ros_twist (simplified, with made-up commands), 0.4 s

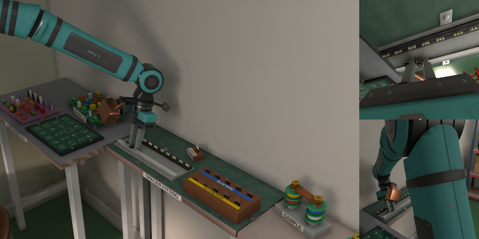R 714 216 25, -19 -18 -96, 69 -72 0, 22. Base. Camera 959 -1019 764, -7 88 -46, 100 8 1

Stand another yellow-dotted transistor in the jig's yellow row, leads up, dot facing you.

twist: {linear: {x: -0.001, y: 0.000, z: -0.002}, angular: {x: 0.00, y: 0.00, z: 0.00}}
gripper: {position: 0.010}
cmd_vel: {linear: {x: 0.000, y: 0.000}, angular: {z: 0.000}}
